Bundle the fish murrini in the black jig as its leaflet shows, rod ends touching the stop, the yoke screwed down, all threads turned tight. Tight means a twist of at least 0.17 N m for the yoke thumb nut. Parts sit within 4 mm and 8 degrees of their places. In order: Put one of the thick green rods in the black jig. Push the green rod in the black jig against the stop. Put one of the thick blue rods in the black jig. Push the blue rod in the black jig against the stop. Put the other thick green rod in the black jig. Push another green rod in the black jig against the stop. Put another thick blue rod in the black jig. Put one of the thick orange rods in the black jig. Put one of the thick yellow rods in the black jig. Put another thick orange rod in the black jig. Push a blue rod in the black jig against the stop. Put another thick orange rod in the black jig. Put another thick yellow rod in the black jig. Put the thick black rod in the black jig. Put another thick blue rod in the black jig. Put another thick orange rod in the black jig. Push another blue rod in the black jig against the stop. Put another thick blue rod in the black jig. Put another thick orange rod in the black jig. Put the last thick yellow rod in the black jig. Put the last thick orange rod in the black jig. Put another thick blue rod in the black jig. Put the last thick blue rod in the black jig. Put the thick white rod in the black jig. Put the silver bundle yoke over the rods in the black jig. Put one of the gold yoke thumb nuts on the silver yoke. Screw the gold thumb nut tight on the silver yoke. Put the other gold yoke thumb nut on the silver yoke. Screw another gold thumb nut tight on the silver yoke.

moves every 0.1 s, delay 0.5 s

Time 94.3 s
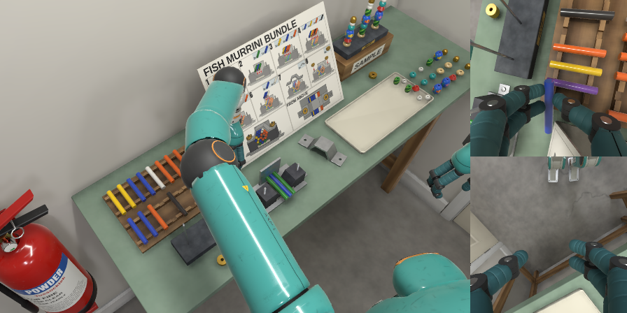C555 R616693363500600500401500489050t500466646i512533647m488533647e689643351 L493717390494593464426520564007t500513645i512488646m488489646e487638340

L530498489506471501500
L529498489507471502500
L529499489506471502500
L529500490506471503500
L529506490506472504500
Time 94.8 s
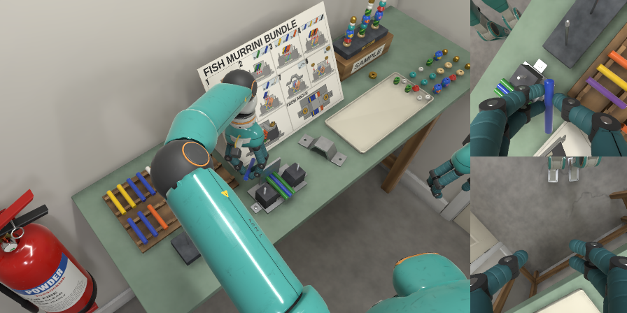C555 R616693363500600500401500489050t500466646i512533647m488533647e689643351 L510711384511597479403515517007t500513645i512488646m488489646e477625330

L528512491506474503500
L519518494504482502500e523486510
L510521497502490501500e533482513
L503513500501495500500e525486508
hold
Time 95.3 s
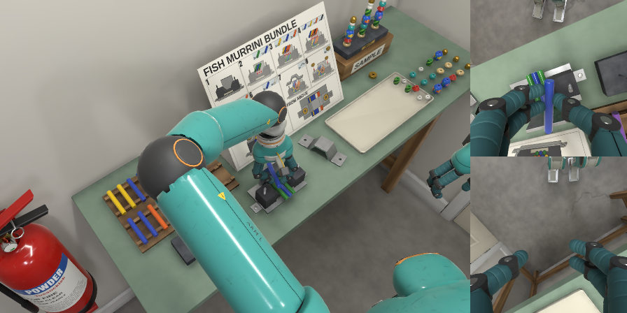C555 R616693363500600500401500489050t500466646i512533647m488533647e689643351 L527710378513599500407512466007t500513645i512488646m488489646e479615326

hold
hold
L500500500
L500502500500500501500e505496501
L498504500501499501500e509494502
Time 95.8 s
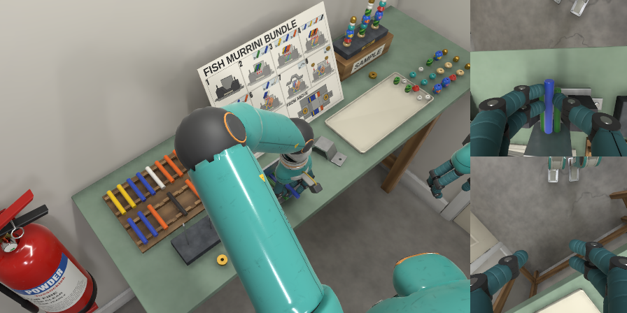C555 R617693363500600500401500489050t500466646i512533647m488533647e689643351 L534718376510599507417512445007t500513645i512488646m488489646e491608331

L498505500501499501500e510494502
L498504500501499501500e511494502
L498504500501499501500e510495502
L498505500e508496502
L499504500501500500500e506498502
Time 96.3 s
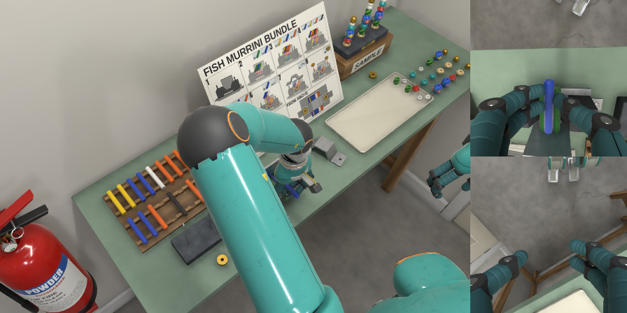C555 R616693363500600500401500489050t500466646i512533647m488533647e689643351 L534719376510599508417512445007t500513645i512488646m488489646e493608331

L500504500
L500505500
L500505501t500489495i500508497
hold
hold
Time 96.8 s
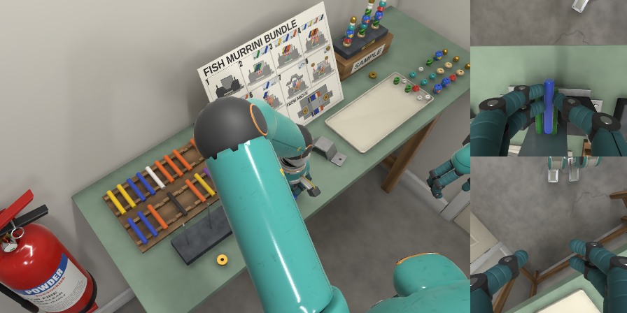C555 R616693363500600500401500489050t500466646i512533647m488533647e689643351 L533722376508599509418512444007t500513645i512488646m488489646e498605333

hold
Lt500495498i500504499m500504499
Lt500501500i500501500m500501500
Lt500502500i500499500m500499500
Lt500502500i500497500m500497500
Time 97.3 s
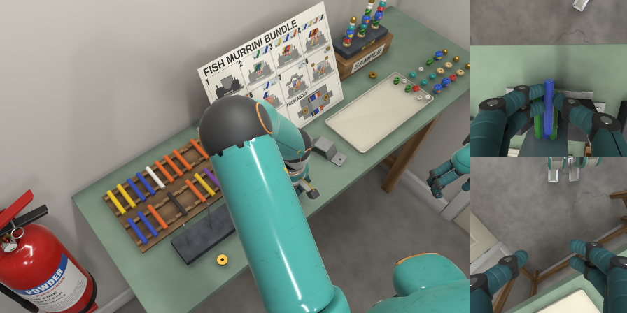C555 R616693363500600500401500489050t500466646i512533647m488533647e689643351 L533724376508599510418512444007t500512645i512488647m488489646e498606333

Lt500502500m500496500
Li500497500
Li500499500
hold
Lm500499500
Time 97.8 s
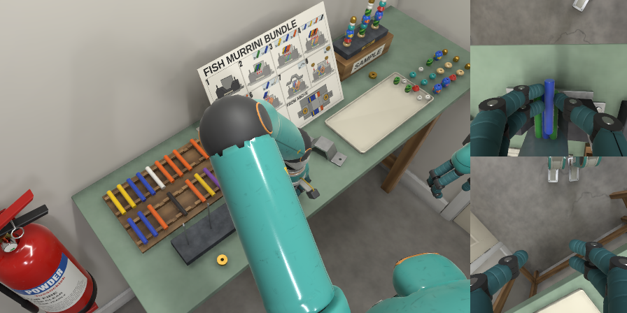C555 R616693363500600500401500489050t500466646i512533647m488533647e689643351 L533724376508599510418512444011t500515646i512486647m488488647e498606333

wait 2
L500492499
L500485499500503500500t500501500
L500481500500512500500
L500483500500519500500
L500484500500521500500
L500486500499519500500
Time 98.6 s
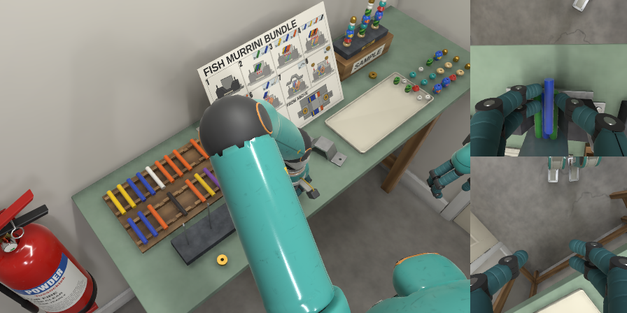C555 R616693363500600500401500489050t500466646i512533647m488533647e689643351 L533722376508599510418512444015t500516646i512484647m488484647e498606333

L500492500499512500500
L500498500
hold
hold
Lt500506500i500497499m500508497
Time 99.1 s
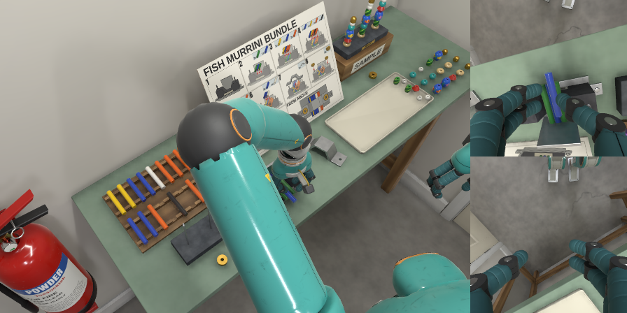C555 R616693363500600500401500489050t500466646i512533647m488533647e689643351 L533713376511599507405512472016t500517646i512484647m488484647e490605328

Lt500510502
Lt500510502i500496499m500508497
Lt500510502i500495500m500508497
Lt500510501i500495500m500508496
Lt500510501i500494501m500507497
Lt500510500i500494500m500507496
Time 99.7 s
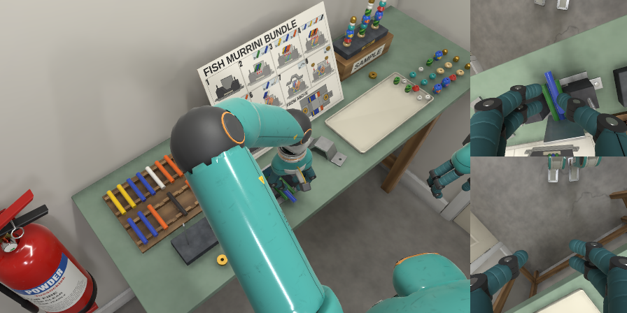C555 R616693363500600500401500489050t500466646i512533647m488533647e689643351 L533712376511599506404512475019t500522646i512483646m488489645e490605328

Lt500511500i500494500m500507496
Lt500511500i500494500m500507496
Lt500511499m500507495
Lt500511499i500497500m500506496
Lt500509499m500505496
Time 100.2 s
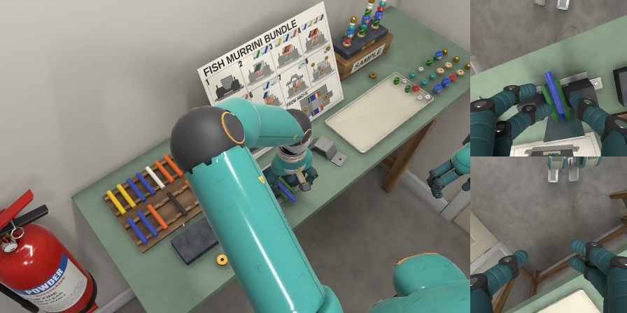C555 R616693363500600500401500489050t500466646i512533647m488533647e689643351 L533712376511599506404512475033t500537648i512475647m488500640e490605328

L499499500m500503496
L496491500501502500500t500505500m500502497
L490485502502505500500t500504500m500502497e485500489
L477490504503510501500t500504500m500502497e470513486
L463500507504515501500t500504500e462525485
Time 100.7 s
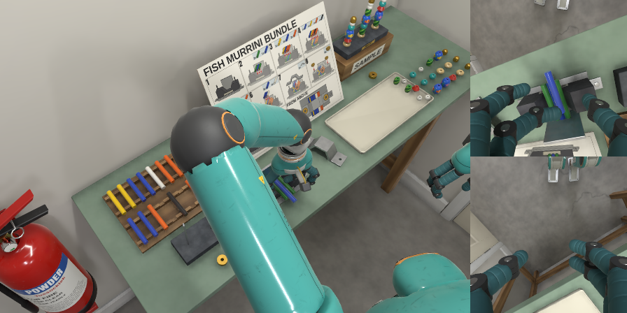C555 R616693363500600500401500489050t500466646i512533647m488533647e689643351 L533712376511599506404512475047t500554648i512469646m488509634e490605328

L455507510504519501500t500504500m500502497e462528483
L453507512505521501500t500504499e469524483
L454509515506521501500t500504499m500501497
L456508520507521501500
L459509525507522501500t500502500m500501497
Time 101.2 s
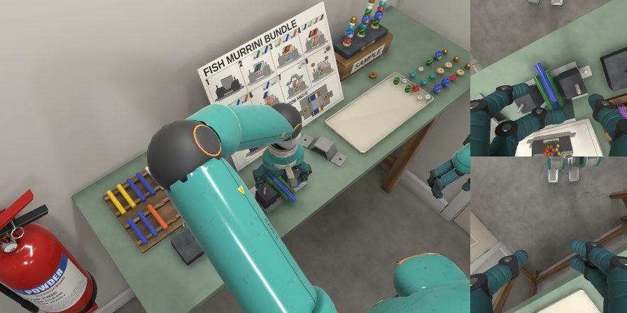C555 R617693363500600500401500489050t500466646i512533647m488533647e689643351 L523709378511599509401512490052t500560648i512469646m488513629e478610322

L462509529507522500500t500502500m500501497
L466508534506522499500
L469507537506521499500t500502500
L472507538507520499500t500502500
L474508537507519499500t500502500
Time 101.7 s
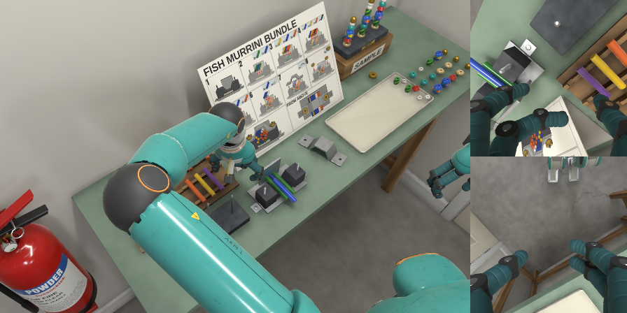C555 R616693363500600500401500489050t500466646i512533647m488533647e689643351 L498713388514598515405509531057t500565647i512469646m488514625e466622316

L482512526505514500500t500503500
L489515515503508501500t500503499
L495509507502503501500t500504499
Lt500504499
hold
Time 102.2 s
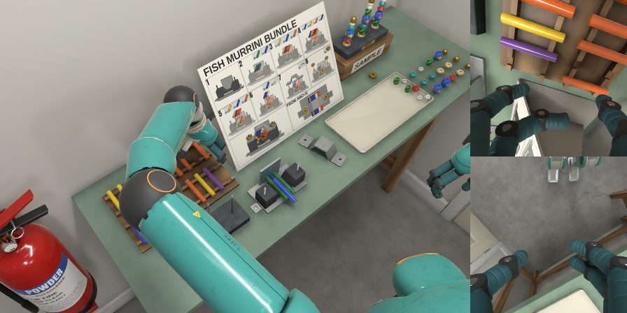C555 R616693363500600500401500489050t500466646i512533647m488533647e689643351 L482718408524595518424507565060t500569647i512469646m488515623e469639326

Lt500503499
L499501500500500500500
L499506499t500499500
L500512498
L500515498t500497501
